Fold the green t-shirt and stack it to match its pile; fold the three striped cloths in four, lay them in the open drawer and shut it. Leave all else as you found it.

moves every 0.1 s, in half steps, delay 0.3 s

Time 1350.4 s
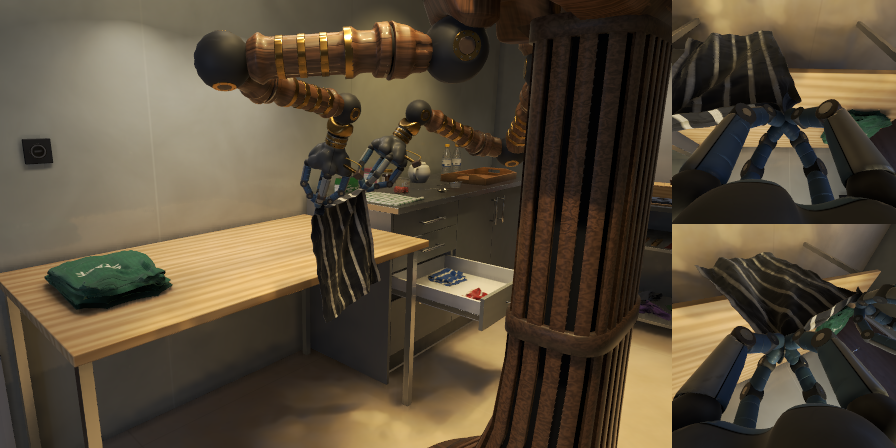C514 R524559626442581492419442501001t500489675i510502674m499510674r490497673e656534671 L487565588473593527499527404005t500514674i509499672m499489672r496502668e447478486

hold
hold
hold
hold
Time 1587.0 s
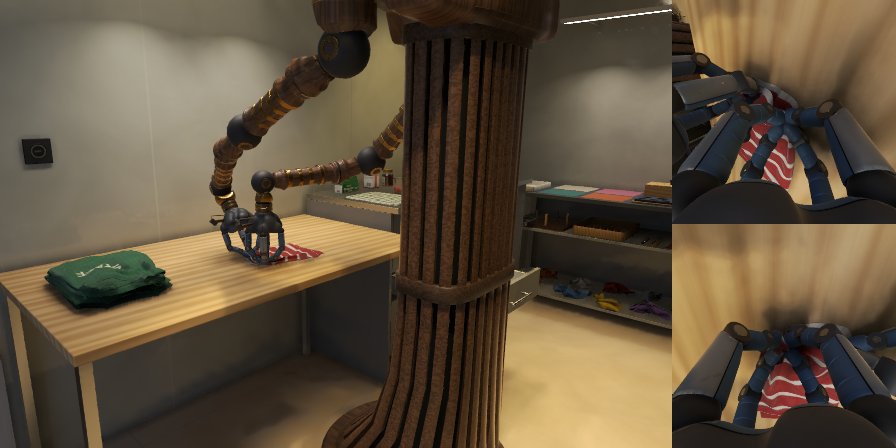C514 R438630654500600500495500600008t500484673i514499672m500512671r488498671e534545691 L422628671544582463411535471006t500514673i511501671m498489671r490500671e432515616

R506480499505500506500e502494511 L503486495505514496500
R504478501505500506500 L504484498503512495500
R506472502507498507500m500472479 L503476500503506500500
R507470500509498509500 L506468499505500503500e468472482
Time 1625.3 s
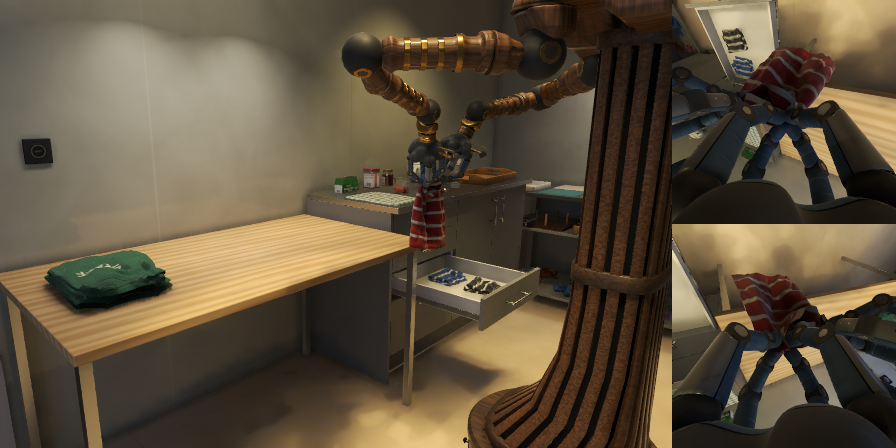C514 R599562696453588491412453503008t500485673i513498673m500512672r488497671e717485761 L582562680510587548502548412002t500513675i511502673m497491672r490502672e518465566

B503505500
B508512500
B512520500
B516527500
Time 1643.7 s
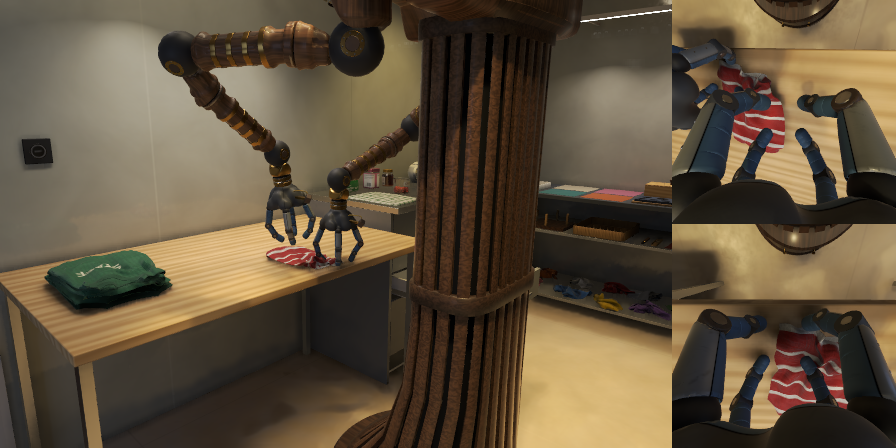C514 R502628660499600500400499499079t500453679i547500679m500552680r453500679e578514717 L464602633514598514503514401059t500540679i539500679m500461679r461500679e404466561

R496458517500492500500e495464514 L507492500495486504500
R487466532499484502500t500501500i499500500r501500500e496456517 L512492504496484502500
R485468538499482502500m500499500 L514490505497482500500
R487468540499482502500 L512490504497482500500t500501500i501500500m500499500r499500500
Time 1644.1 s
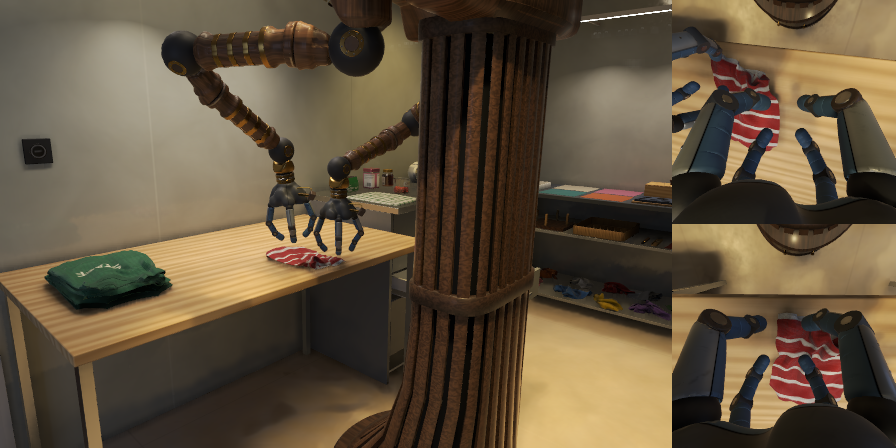C514 R502618660499600500400499497074t500453679i547500679m500547679r453500679e579510719 L465600633510599510512509401059t500540679i539500679m500461679r461500679e405465564

R487468540498482503500 L512490504496482502500
R485466538498482503500m500499500r501500500 L512490504496482502500e504500515
R488468538499482502500 L512490504497482500500e506498516
R487468540499482502500 L512490504497482500500e505504513
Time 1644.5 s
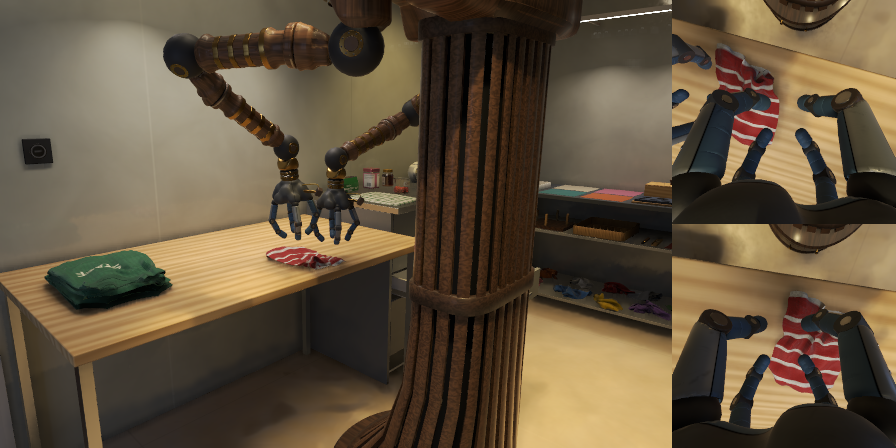C514 R499612668498600499401498485073t500454679i546500679m500547679r453500679e579500723 L467599635508599509524507403059t500540679i540500679m500460679r460500679e405466566

R485468538498482503500 L512490504497482500500e503506510
R485466538498482503500t500501500i499500500m500498500r502500500 L512490504497482500500
R487466540499480502500m500499500r501500500 L512488504497482500500
R486470537499480502500 L512490504496482502500
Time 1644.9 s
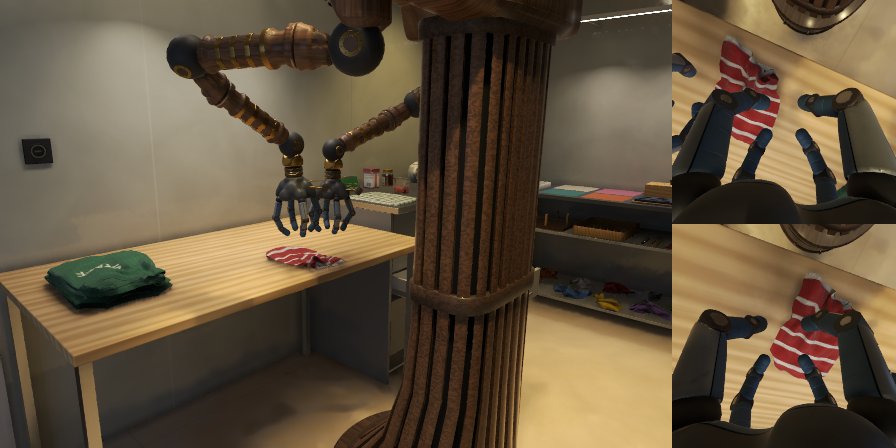C514 R495604678496600497405496470072t500454679i546500679m500546679r454500679e581492726 L469596636506600507539504408061t500540679i540500679m500460679r460500679e406467568

R478478534500476500500t500501500i499500500m500499500r501500500e484478501 L519494504498480503500
R472488532500472497500e467478498 L525496506500478503500
R468492531498470496500t500503499i495500498m500494498r506500498 L527496504500478503500
R468492528498470496500t500502500i498500500m500498500r502500500 L525498503499478504500
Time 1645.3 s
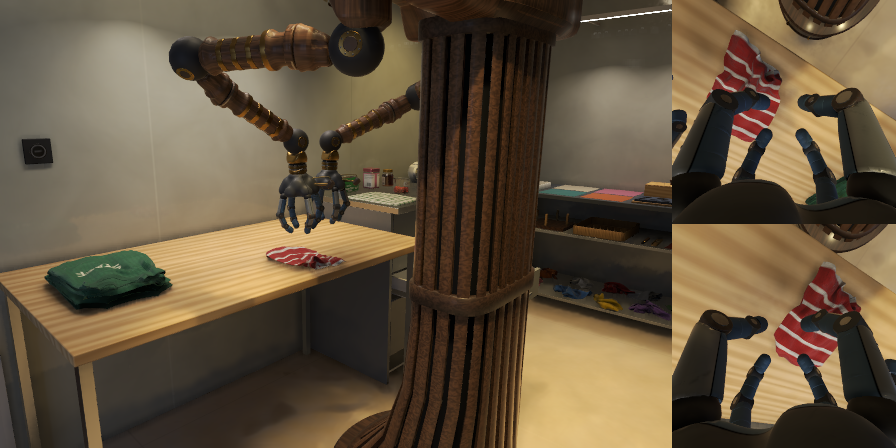C514 R491597687496600495411494455070t500455679i545500679m500545679r455500679e583485727 L472594637504600505552502415061t500540679i540500679m500460679r460500679e407468571

R469492527500468497500t500503499i495500498m500495498r505500498 L527498504499478504500e510514524
R469492530500468497500t500501501i500500501m500500501r500500501 L529496504500478503500e513512526
R469492530499470494500t500502499i497500499m500497499r503500499 L529496504500478503500
R470492528501470496500t500505498i493500498m500492498r508500498 L527496504502478504500
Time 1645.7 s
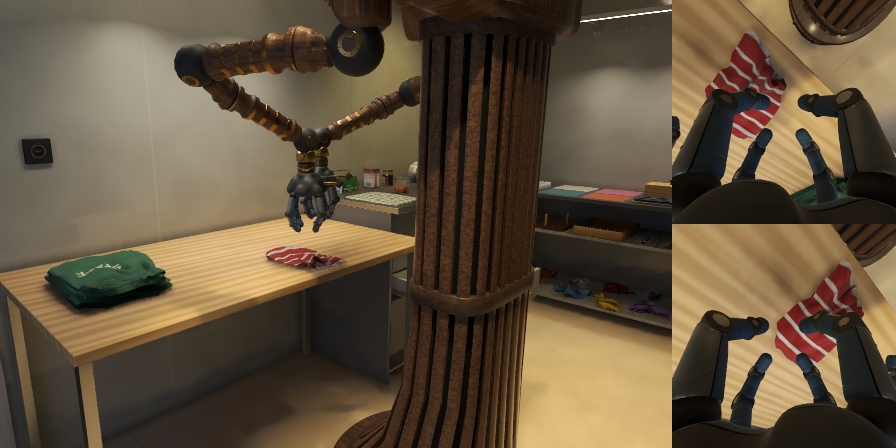C514 R484595694500600493424495435064t500458678i542500678m500541678r459500678e576481727 L477594639500600505566504425061t500540679i540500679m500460679r460500679e409471575

R469492527500468497500t500501500i499500500m500499500r501500500 L524496505501478506500
R470492525500472497500t500503500i496500499m500496499r504500499 L525498503499480504500
R482494514500484497500t500498502i504500502m500505502r495500502 L516498502499488502500
R495498504 L506498499
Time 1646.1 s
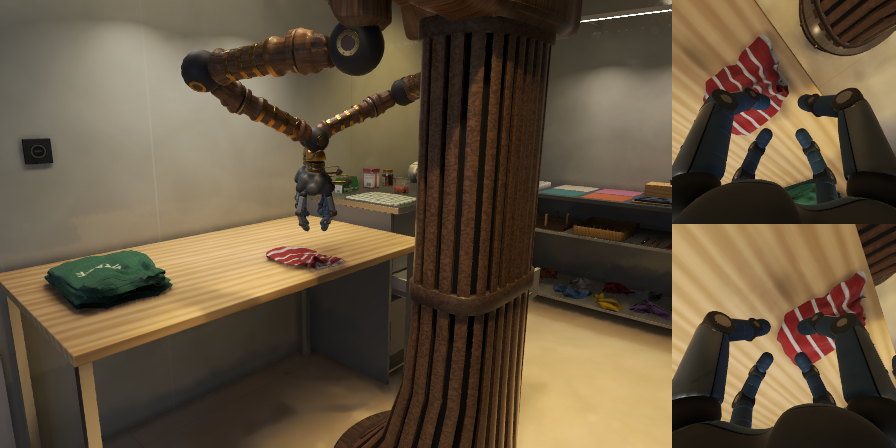C514 R477594701505600492442497419055t500461677i538500677m500536677r464500677e568480725 L483593640497600506578506438061t500540679i540500679m500460679r460500679e411474580

R501498498502498501500
R502498497502500501500
Rt500499500
hold
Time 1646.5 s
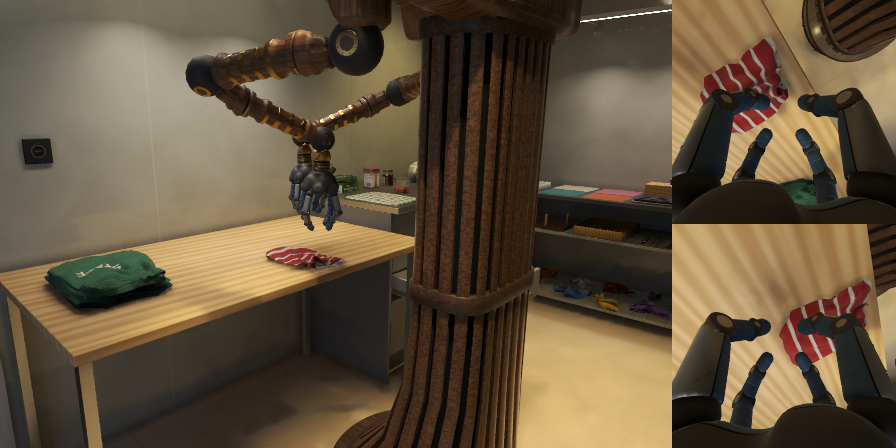C514 R474593704508599492451497413060t500460679i540500678m500539679r461500679e563481724 L486593641495600504583507444061t500540679i540500679m500460679r460500679e413477583

R499506494502496501500t500501500i499500500m500499500e488502496 L505508503500494500500
R497520490502486504500t500501500e486506495 L515520513500486497500
R494530488504480505500t500502499i498500499m500498499r502500499e486520492 L522530518500480497500t500498499i498500499m500503499r503500499
R492532487504480505500t500501500i499500500m500499500r501500500e484524491 L523532519498478499500t500495498i493500498m500508497r507500498
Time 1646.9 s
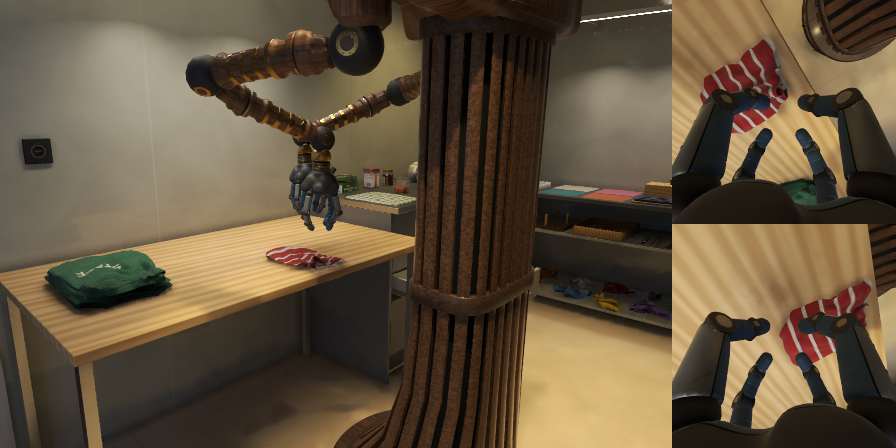C514 R474593704507599493451497413061t500459679i541500679m500540679r460500679e564481724 L486593641495600504583507445061t500540679i540500679m500460679r460500679e413477583

R495532487504480505500t500502499i498500499m500498499r502500499e484522491 L523532519500478497500t500498499i498500499m500503499r502500499
R496530485504480505500t500505499i493500498m500493498r507500498e484522491 L525532520500478497500t500495498i492500497m500508497r507500497
R494530484504480505500t500501500i500500501m500499500r501500500e484520491 L523532519500478497500t500502501i502500501m500498501r499500501
R493530485504480505500t500504498i494500498m500494498r506500498 L523532519500478497500t500497500i495500499m500505499r506500499
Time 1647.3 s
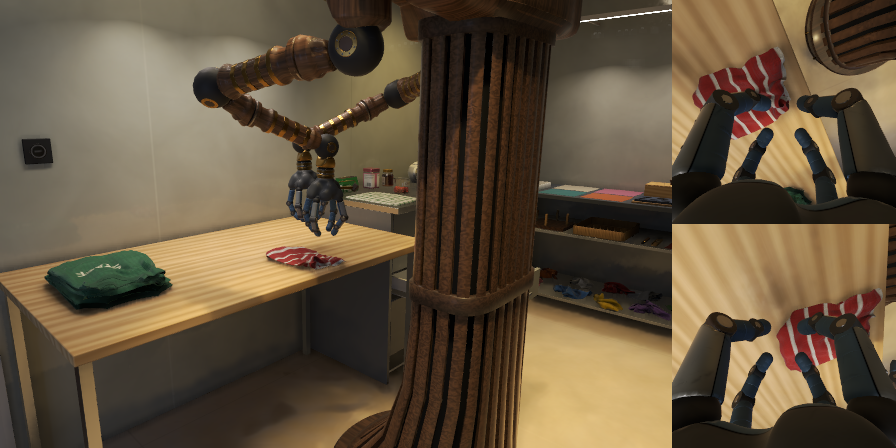C514 R472600702505600496464498407058t500461679i539500678m500539678r461500679e561483723 L490600645496600502591504458054t500537678i537500678m500464677r463500678e417485587

R495530487504480505500t500499501i501500502m500502502r499500502 L521530519500478497500t500502502i503500502m500496502r497500502e521536515
R495532487504480505500t500502500i497500499m500498500r502500500 L522532521500478497500t500498499i497500499m500503499r503500499e521532515
R494532488502482504500t500505498i492500497m500493497r507500497 L520532517500480497500t500492497i489500496m500511496r511500496e519534511
R494532488500488503500t500499501i501500501m500501501r499500501 L515532510501486498500t500500501i502500501m500497501r498500501e515532506
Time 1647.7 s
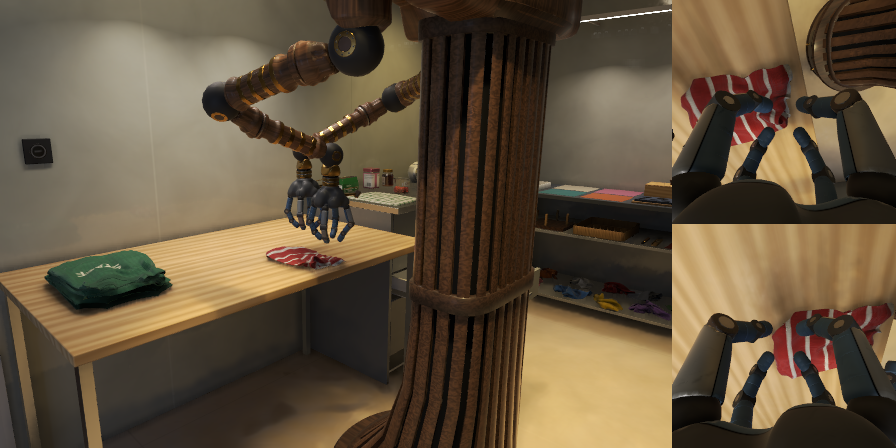C514 R471608699502600499480499402050t500465677i535500677m500534677r465500677e559486721 L495607650498600501597502474049t500536678i534500677m500467677r466500677e421494591

R495530489500494500500t500498501 L510532507501490498500t500502502i503500502m500497502r497500502e514526505
R497530490500496500500 L508530506500490500500i507500503m500492503r492500503e515526503
R495532489502494501500 L510530507502490501500i503500502e515528503
R495532489502494501500 L510532507502490501500m500498501r498500501e515528503
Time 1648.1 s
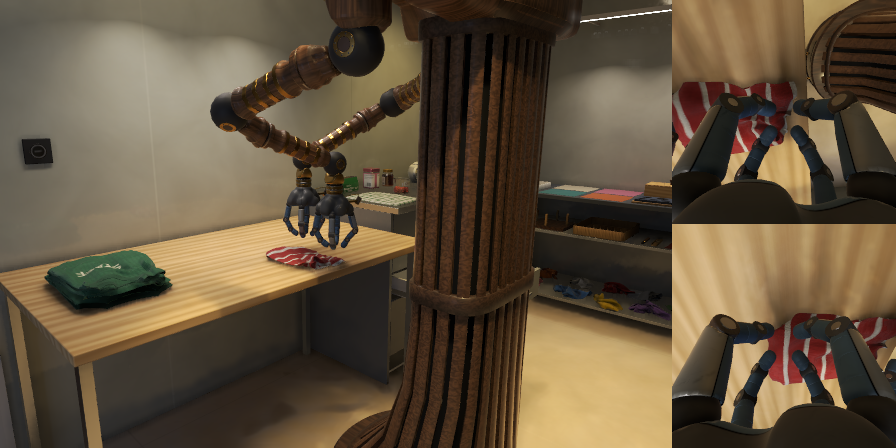C514 R469615697500600500491500400047t500466678i532500677m500533677r467500677e557491719 L499615654500600500599500487044t500533677i531500676m500470676r470500676e426501594

R496522492500496500500 L508524503501492498500e510520503
L503510502e504508501
R502500497 L501500498e501502498
R502498497 Le501502498
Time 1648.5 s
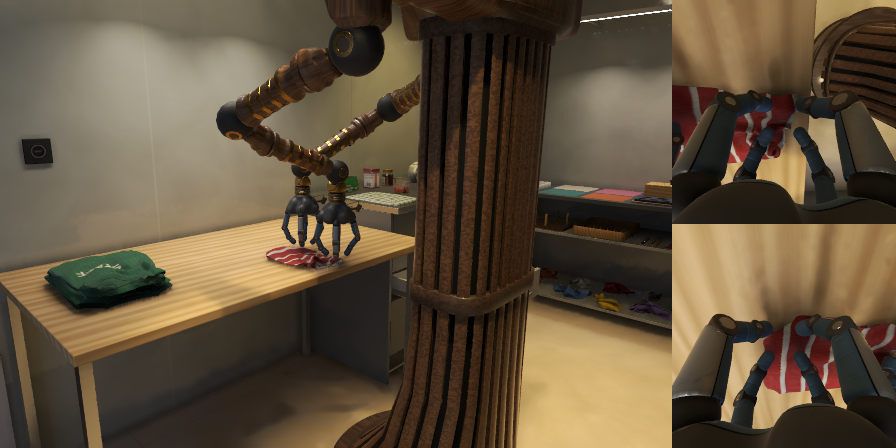C514 R468622696500600500495500400052t500464679i536500679m500536679r464500679e554495717 L501622656500600499600500495052t500536679i536500679m500464678r464500678e429507595

hold
hold
hold
hold
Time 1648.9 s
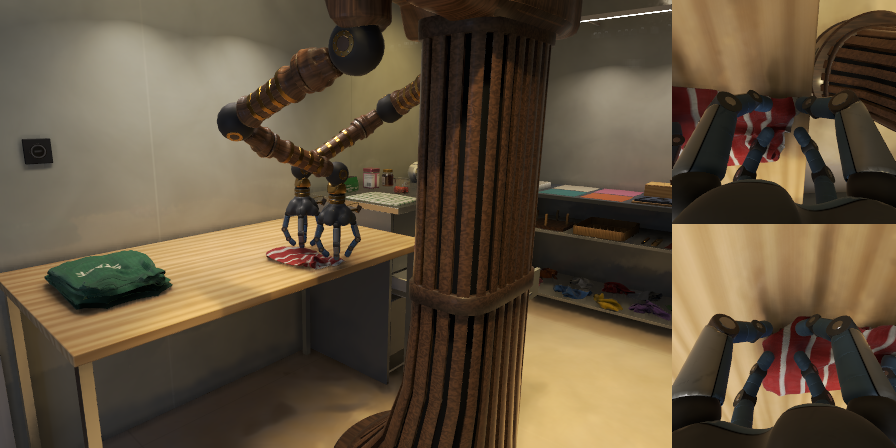C514 R468623695500600500496500400052t500464679i536500679m500536679r464500679e554496716 L501623656500600500600500496052t500536679i536500679m500464679r464500679e430508595

R501496496
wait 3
R501506498 L498506499
R501512498 L497512500
R501514498 L494516501
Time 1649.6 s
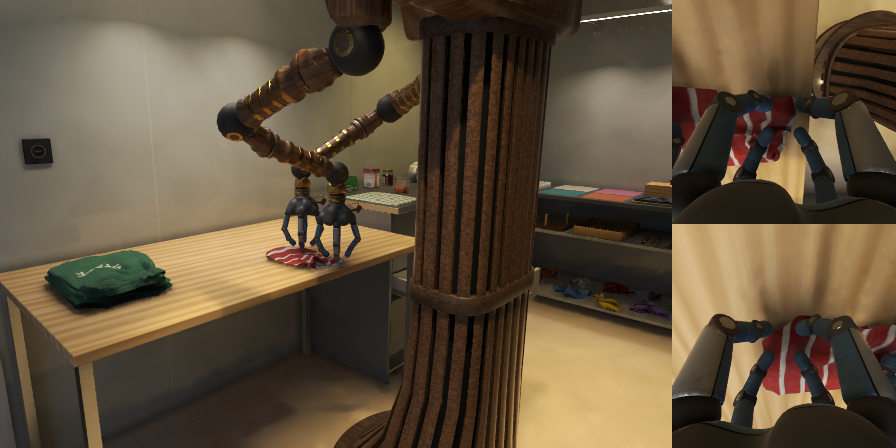C514 R468623695500600500496500400052t500464679i536500679m500536679r464500679e554496716 L501623656500600500600500496052t500536679i536500679m500464679r464500679e430508595

R501512498 L494516501
R501512496 L496514499
R501512496 L497512500
L498508499
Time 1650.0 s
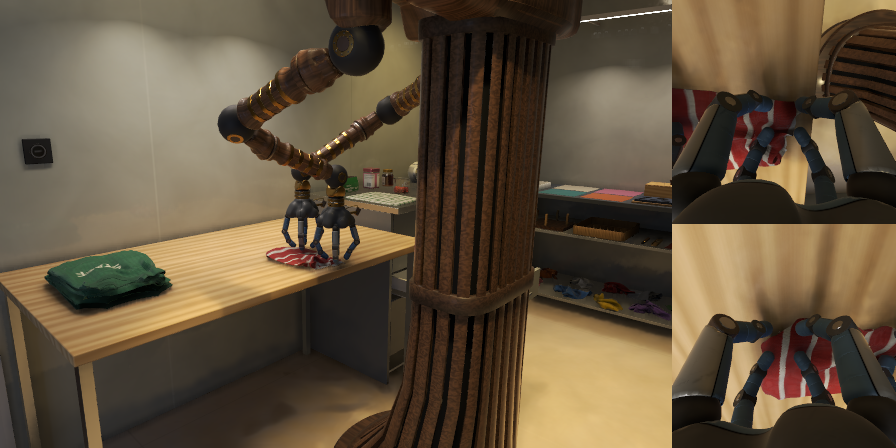C514 R468626695500600500496500400052t500464679i536500679m500536679r464500679e554498716 L500626657500600500600500496052t500536679i536500679m500464679r464500679e430509595

L500502497
hold
hold
R501504498 L501504498
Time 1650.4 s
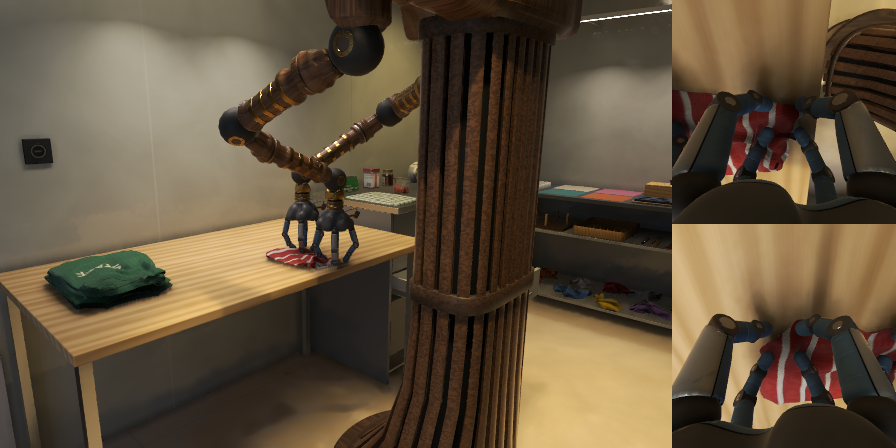C514 R468628695500600500496500400052t500464679i536500679m500536679r464500679e553500715 L500628657500600500600500496052t500536679i536500679m500464679r464500679e431511594

R501508498 L501506498
L500504497
hold
L502502497500500500500
hold
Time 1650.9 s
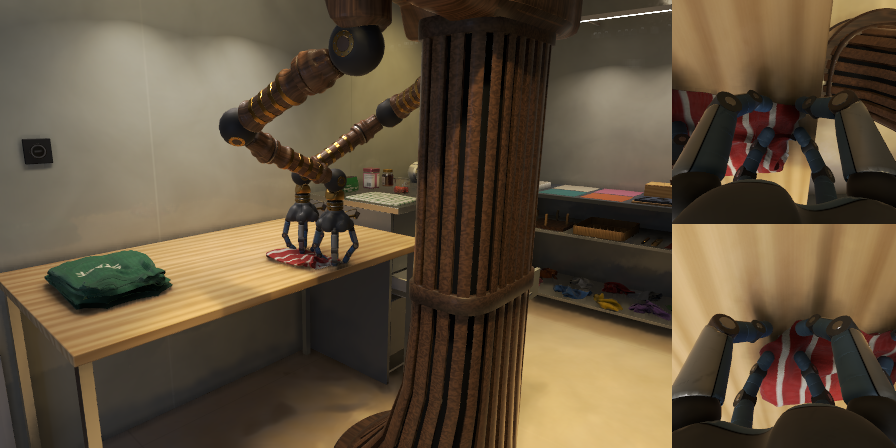C514 R468629695500600500496500400052t500464679i536500679m500536679r464500679e553501715 L499629657500600500600500496052t500536679i536500679m500465678r464500679e431511594

hold
R500504497r500499500 Lm501498501
R500506497
R501506498m499501500
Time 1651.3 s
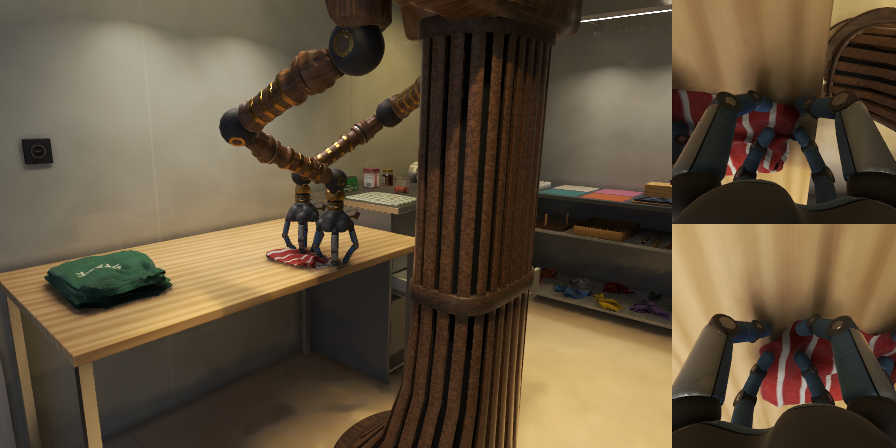C514 R468629695500600500496500400052t500464679i536500679m500536679r464500679e553501715 L499629657500600500600500496051t500536679i536500679m500465678r464500679e431511595

Rr499500500
hold
hold
Ri499500500 Lt500499500i499500500m500500501r501500500
Rt500506498i490500496m500491497r509500497 L501502498t500494498i491500497m500508498r509500497
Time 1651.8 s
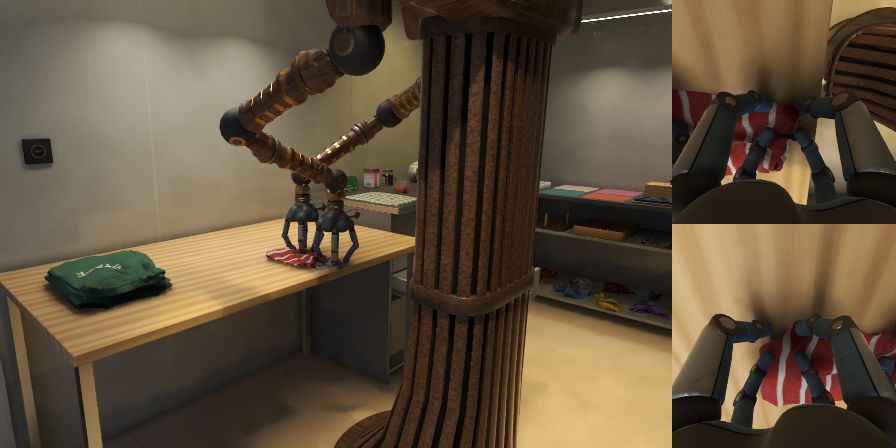C514 R468629695500600499496499400052t500464679i536500679m500536678r465500678e553501715 L500629657499600500600501496052t500536679i536500679m500464678r464500679e431512595

Rt500502500i498500500m500499500r501500500 Lt500498500i497500500m500501501r502500500
Rt500504499i494500498m500495498r505500498 L501502498t500496499i494500498m500505499r505500498
Rt500512495i483500493m500483493r516500493 Lt500492497i488500495m500512495r512500495
Rt500520490i471500485m499471485r528500485 Lt500486494i481500491m500518491r519500491
Ri476500487m499476487r524500487 Lt500490496i486500494m500513494r514500494
Rt500505499i492500497m500492497r508500497 Lt500507504i511500505m500490505r490500505
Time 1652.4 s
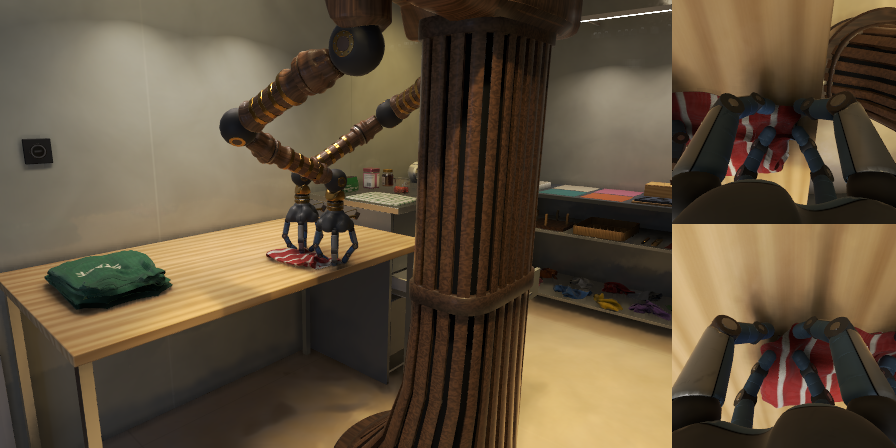C514 R468630695500600499496499400045t500468678i531500677m501532677r469500677e553501714 L499629657500600500600500496045t500533678i531500678m500468678r468500678e431512595

Rt500503500m500495499r505501499 Lt500510505i512500507m500487507r487500507
R504500498t500504499i494500497m500493498r507501498 L501500498t500502501i502500502m500498502r497500502
Ri494500497m500493498r506501498 L500500500t500489495i486500494m500513494r514500494
Rt500502500i498500500m500497500r503501500 Lt500487494i483500491m500516492r518500491
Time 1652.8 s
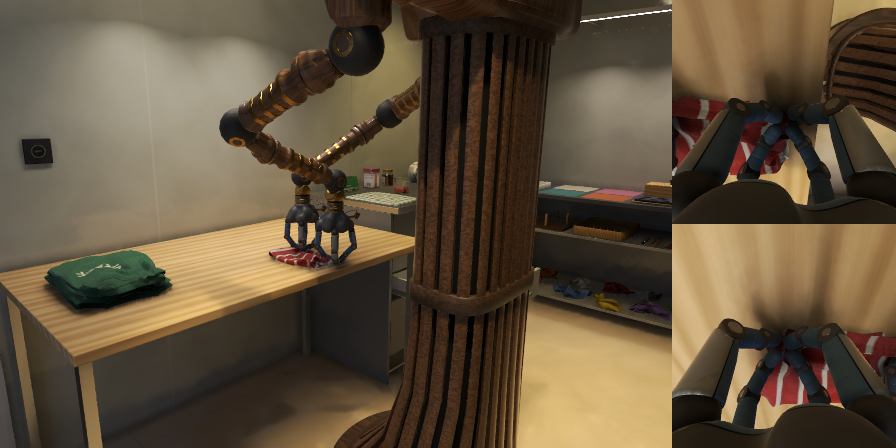C514 R468630695500600500496500400015t500481672i513500670m500515670r485499670e553501714 L500629657500600500600500496022t500522675i518500673m500481672r482500672e431512594

Rt500500502i501500502m499501502r499501502 Lt500492497i489500495m500511495r511500495
Rt500502500i499500500m499499500r501501500 Lt500507505i511500507m500490507r490500507
Rt500509496i489500494m499489494r511501494 L501498498t500507504i508500505m500492505r493500505
Ri490500495m499489495r510501495 Lt500498499i495500498m500504499r505500498
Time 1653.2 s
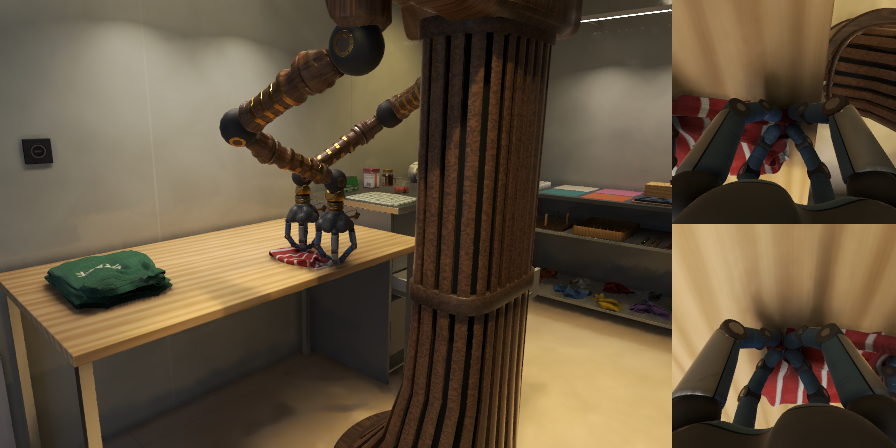C514 R469630695500600500496500400016t500480674i514500671m501515672r485499671e553501715 L500630657500600500600500496017t500520674i515500672m500483672r484500672e431512595

Rt500506498i493500497m499492497r507501497 Lt500502502i506500503m500495503r495500503
Rt500508496i490500495m499489495r510501495 Lt500502502i503500503m500496503r497500503
R502502497t500517490i478500485m499477485r522501486 L500500500t500502501i502500501m500498501r498500501
Rt500518489i477500484m499476484r523501485 Lt500487493i481500489m500518490r519500489
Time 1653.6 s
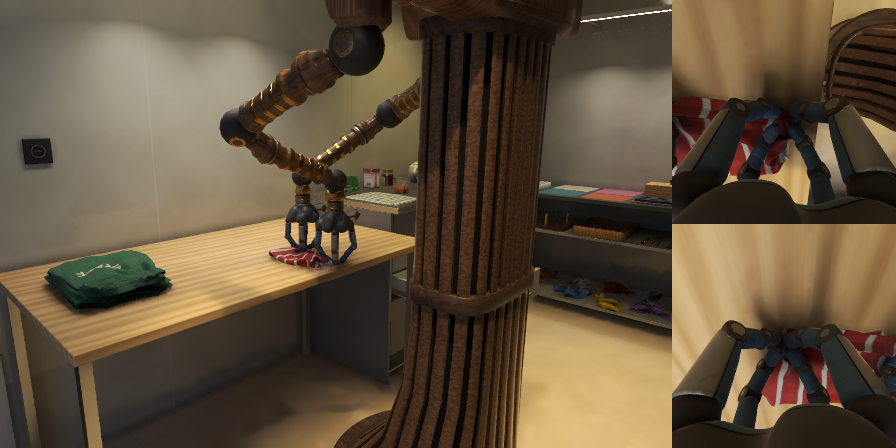C514 R469630695500600500496500400015t500481674i514500672m501516672r485499672e554501715 L500629657500600500600500496025t500523676i520500676m500479676r480500676e431512595

Rt500517490i479499485m499477485r522501486 Lt500477487i468500479m500531480r532500479
Rt500516491i480499487m500479487r520500487 Lt500481489i474500483m500526483r526500483
Rt500515492i481499488r519500488 L501498498t500487492i480500487m500520487r521500486
Rt500518489i477499484m500475484r523500484 Lt500486491i477500485m500523484r525500483
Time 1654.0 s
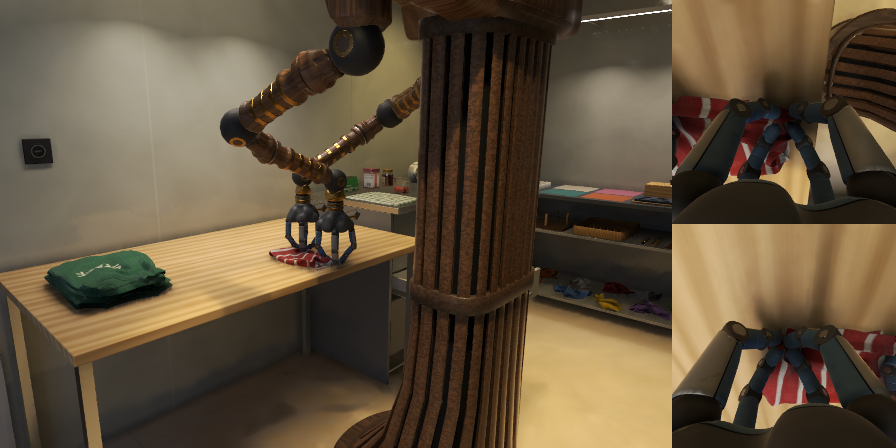C514 R469630695500600500496500400014t500482675i513501672m500515673r486500672e554501715 L500630658500600500600500496020t500521676i517500675m500482675r482500675e432512595

R502502497t500522485i471499478m500470478r529500479 Lt500481487i470500478m500529478r531500477
Rt500523484i470499476m500468476r530500477 L501500498t500480486i469500477m500530476r533500475e501496506
hold
L500498500
hold
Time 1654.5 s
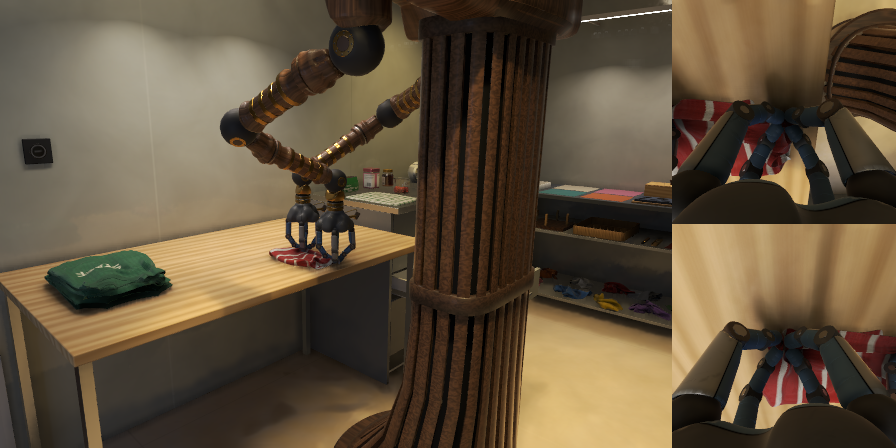C514 R469630695500600500496500400014t500482675i512501673m500515673r487500673e554501715 L500629658500600500600500496008t500515674i512500672m500487673r485500673e432512595

hold
hold
hold
hold
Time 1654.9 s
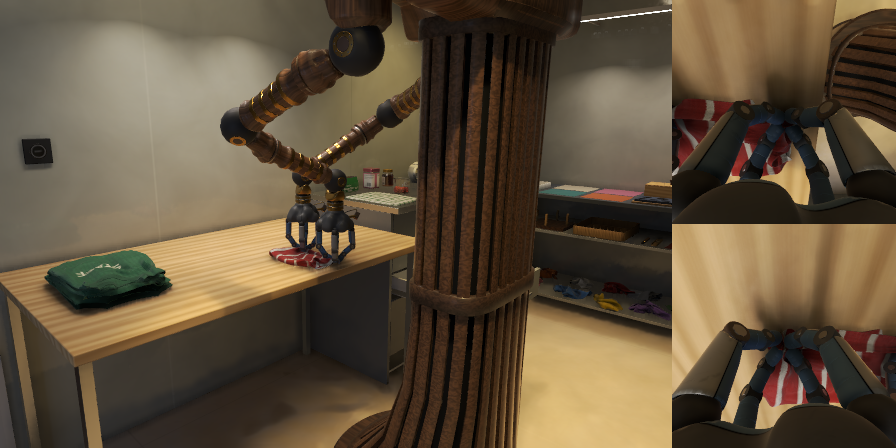C514 R469630695500600500496500400013t500482675i512501673m500515673r487500672e554501715 L500629658500600500600500496007t500514673i512501672m500487673r485500673e432511596

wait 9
R502492497 L500490497502500501500
R501480496497500498500 L501480496503500502500
R498474496e490488500 L501474496502500504500
R498474496498500496500 L500474497504500505500
R498474496496500495500 L501474498
R498472496 L502476497503500502500
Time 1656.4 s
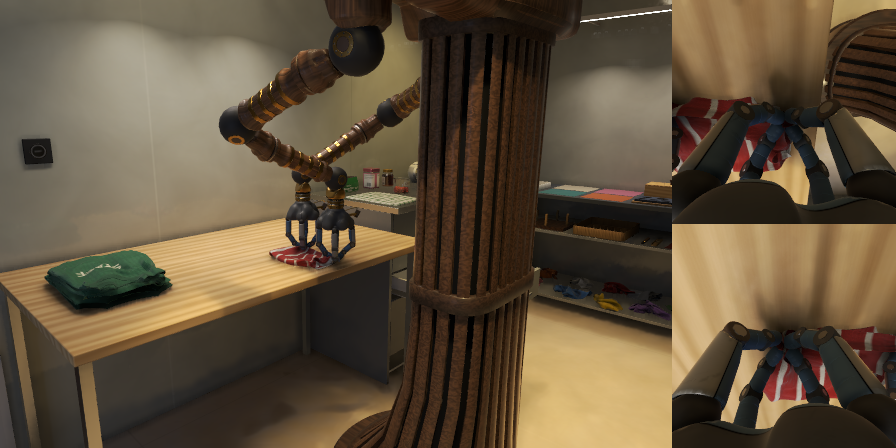C514 R469627695501600498496498400013t500482675i512501673m500515673r487500672e554500715 L500627658499600501600501496007t500514673i512501672m500487673r485501673e431510595

R496472495497498498500 L501476496503498502500e495484504
R496474492496498495500 L498476496502498504500
R494474491 L498474496502498504500
R494474491497498498500 L500474497503498502500
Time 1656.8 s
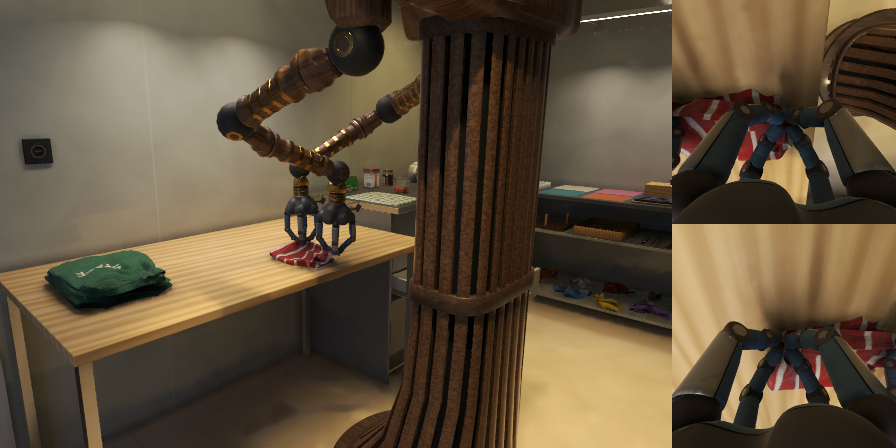C514 R468621694503600496496497400013t500482675i512501673m500515673r487500672e553497716 L500621658496600504600504496007t500514673i512501672m500487673r485501673e429507595

R495474489495498497500 L498474496505498503500m500530477
R494474491497498498500e485490497 L499476494
R494474491497498498500 L498476496502500504500
R494474491498498496500 L498474496504498505500t500480486e495482504
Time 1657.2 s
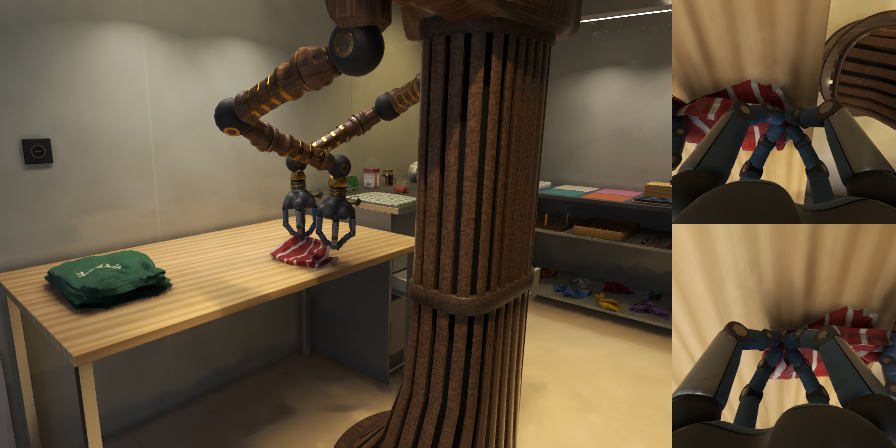C514 R467616692506600494497494400013t500482675i512501673m500515673r487500672e552494716 L499616658494600506600506498007t500514673i512501672m500487673r485501673e428504595

R494476491496498495500 L498474496e494482501
R496476492 L498478496503498502500e496488499
R497484493498500499500 L500486497i469499477
Lm500530476
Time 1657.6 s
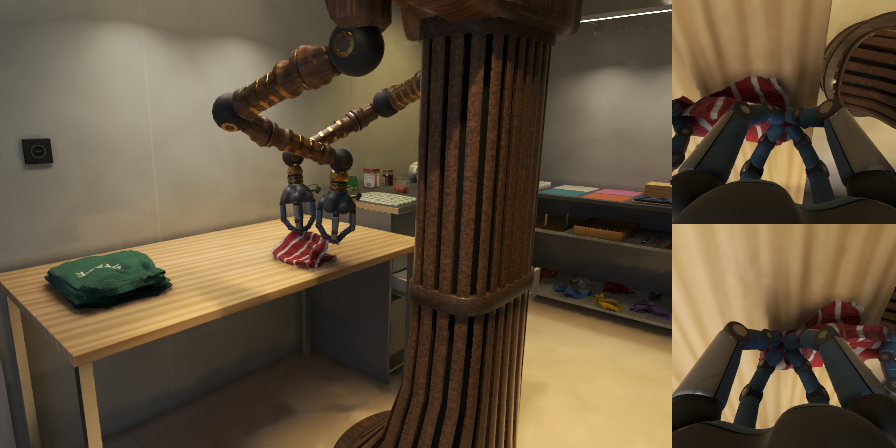C514 R466611691508599492498492400013t500482675i512501673m500515673r487500672e550491716 L498611657491599508600509499007t500515674i512501672m500488673r485501674e427501595

Lr534499475
hold
hold
hold
R496480495497500500500 L497480493499500502500r534499474
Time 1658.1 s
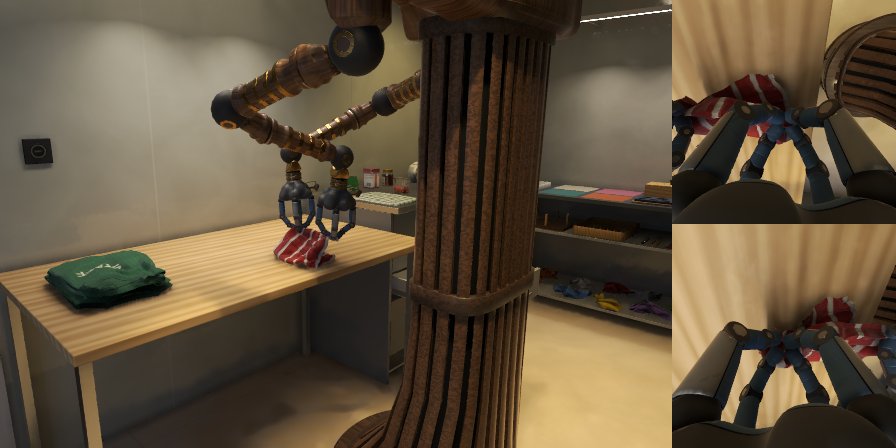C514 R465608690510599490499491400013t500482675i512501673m500515673r487500672e549490716 L498608657490599510600510500007t500514674i512501672m500488673r485501674e426499595

R494462491496498502500 L494462491498500506500
R493454490495498504500 L494456491498498506500e494468508
R492454487493500503500 L494456491497498505500
R493456490493500503500e498482503 L493456490497498505500
R491458489e500482503 L493458490498498506500
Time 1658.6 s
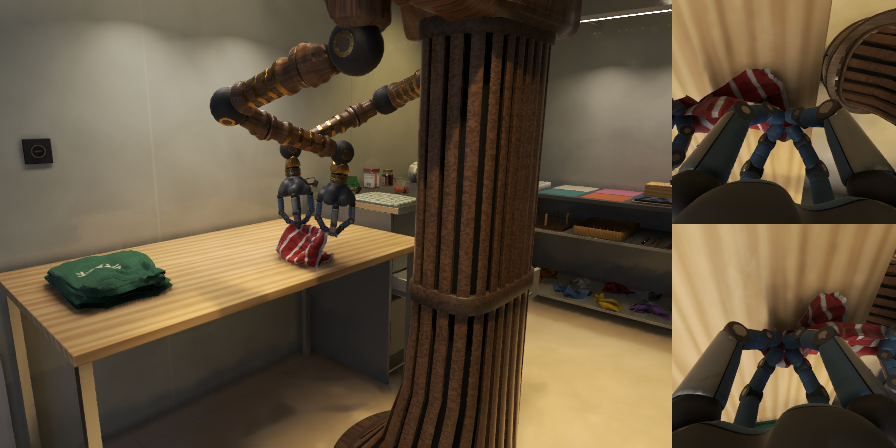C514 R464603689509599489500489401013t500482675i512501673m500515673r487500672e550488717 L497603656488599509599512500007t500514674i512501672m500488673r485501674e425497595

R491456489496500502500e499488502 L493458490498498506500
R492458487493500503500e499490502 L494458491497500505500
R491456489493500503500 L494456491497500505500
R493456490493500503500 L494458491497498505500
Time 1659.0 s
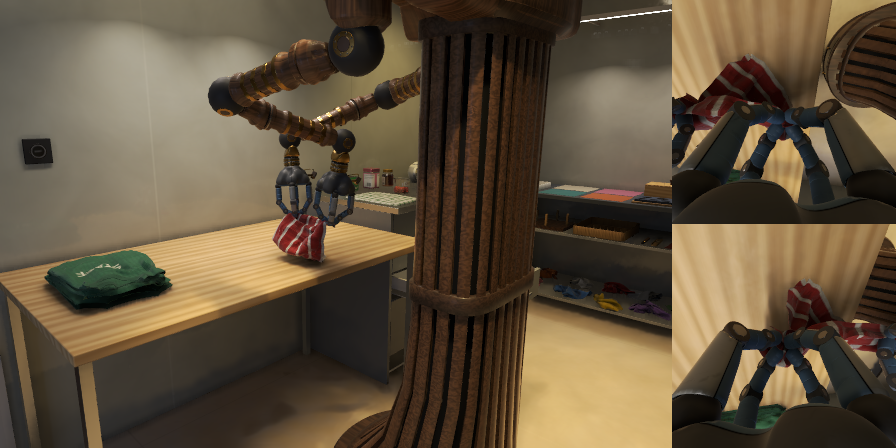C514 R462593687507599485500485401013t500482675i512501673m500515673r487500672e551484718 L495593654484598507599516502007t500514674i512501672m500488673r485501674e424490597

R494458491495500504500 L493460490497498505500
R493460490 L494460491497500505500e496472502
R494462488496500502500 L494460491495500504500e500466507
R494462488495500504500 L494462491495498504500
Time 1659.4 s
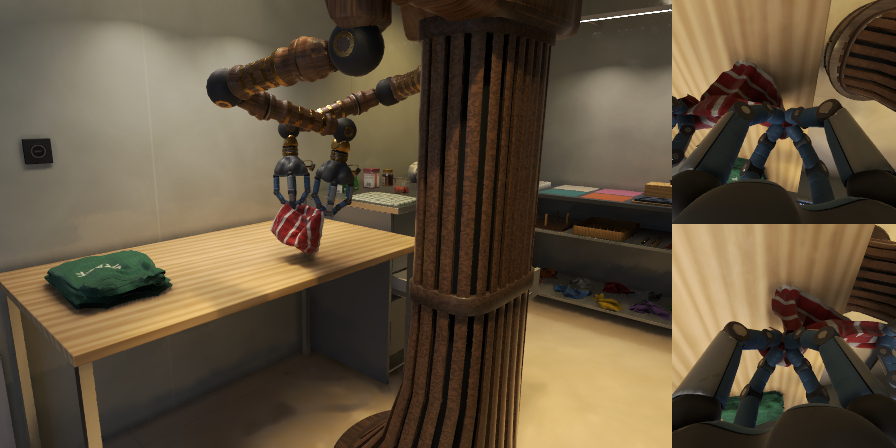C514 R460584685505598480500480402013t500482675i512501673m501515673r487500672e553481720 L493584652480598505598519502007t500514674i512501672m500488673r485501674e423484597

R494462491495500504500e503488502 L493462490497498505500
R494460491495500504500 L493460490497500505500
R493460490495500504500 L494462488495500504500
R493462490495500504500 L495464489495498504500
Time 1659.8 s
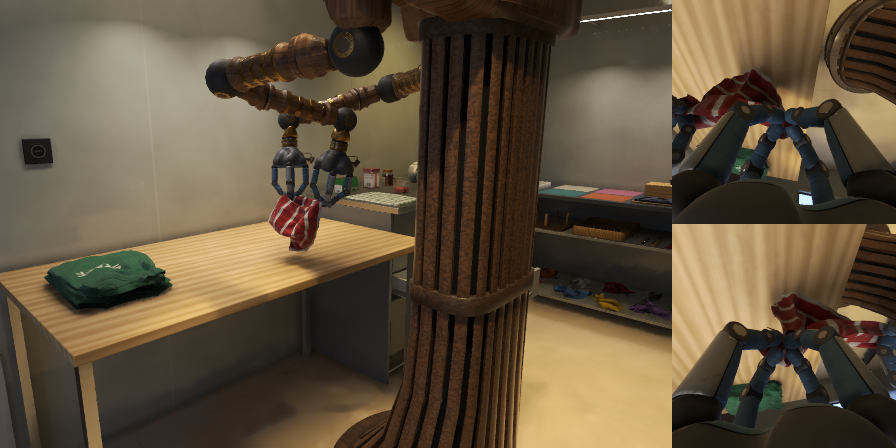C514 R458575683502597478501478403013t500482675i512501673m501515673r487500672e555478721 L492575651478597502597522502006t500514673i512501672m500488673r485501674e422478598

R494462491497502505500 L494462491497498505500
R494464491498502503500e502486501 L494464491497500505500
R497476493497500500500 L496478495
hold
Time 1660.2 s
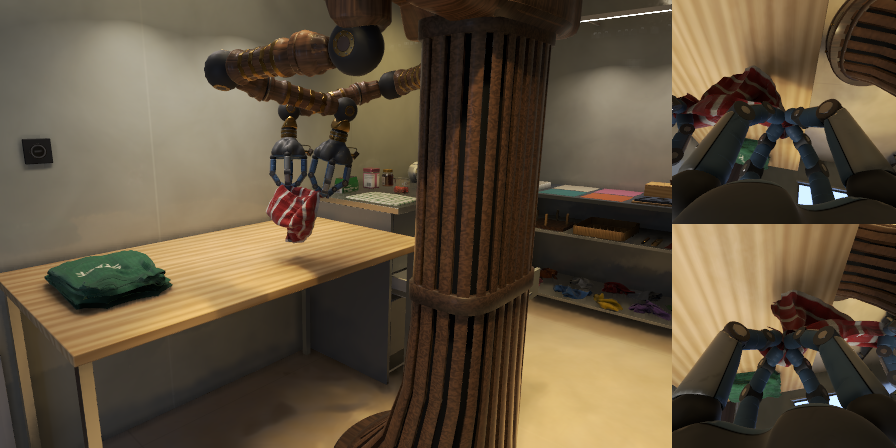C514 R456567681499597474502474403013t500482675i512501673m501515673r487500672e556475722 L490567649475597499597525502006t500514673i512501672m500488673r485501674e422472598

L500500497
hold
hold
hold
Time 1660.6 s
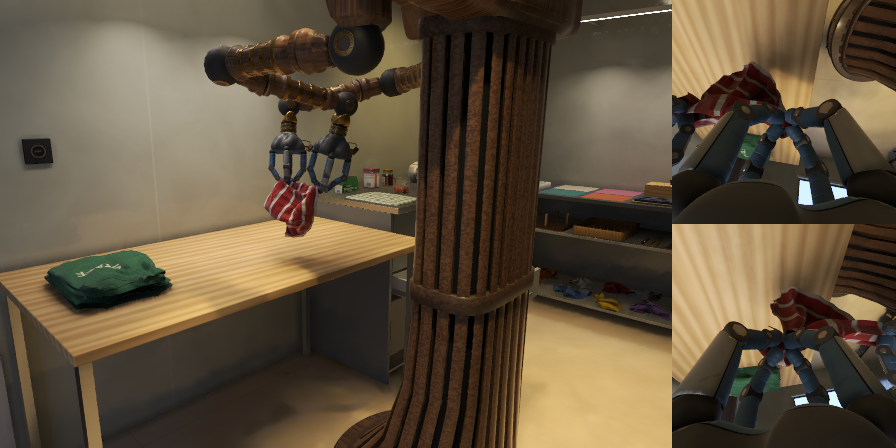C514 R456563680498596473501473404013t500482675i512501673m501515673r487500672e557472722 L489563648473596497596527501006t500514673i512501672m500488673r485501674e422469598

hold
hold
R500498497
hold
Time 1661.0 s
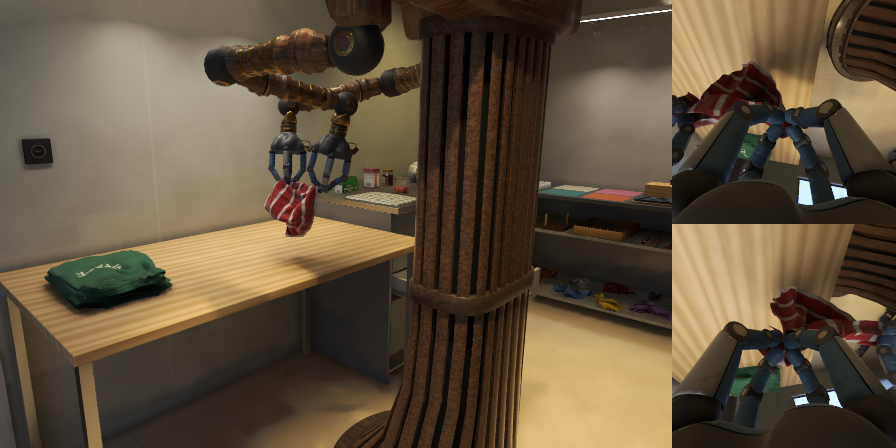C514 R456563680498596473501473404013t500482675i512501673m501515673r487500672e556472722 L489563648473596497596527501006t500514673i512501672m500488673r485501674e422469598

hold
hold
hold
hold
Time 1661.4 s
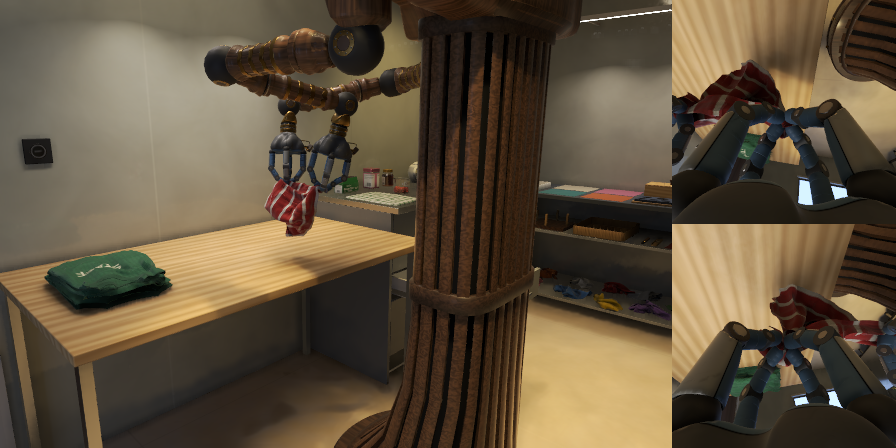C514 R456563680498596473501473404013t500482675i512501673m501515673r487500672e556472722 L489563648473596497596527501006t500514673i512501672m500488673r485501674e422469598

hold
hold
hold
hold
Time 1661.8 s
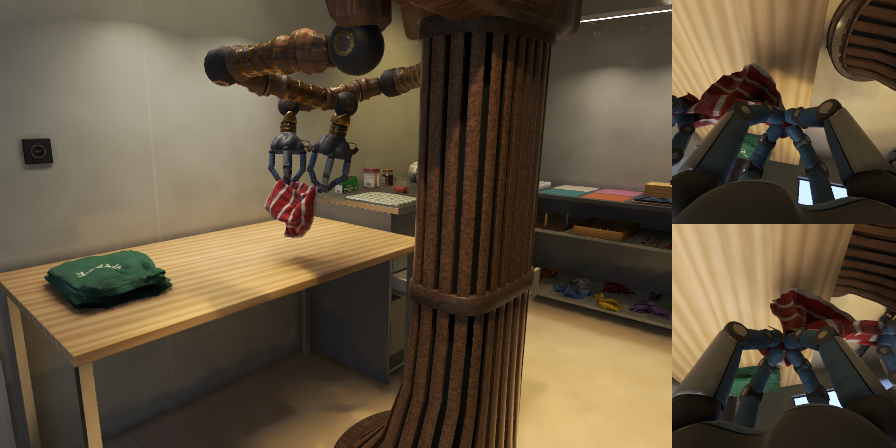C514 R456563680498596473501473404013t500482675i512501673m501515673r487500672e556472722 L489563648473596497596527501006t500514673i512501672m500488673r485501674e422469598

hold
R501476498497500505500 L501476498496500502500
R501454498494500508500 L501454498493500507500e510468517
R504448498493502507500e511496505 L504448498491498509500e517460522
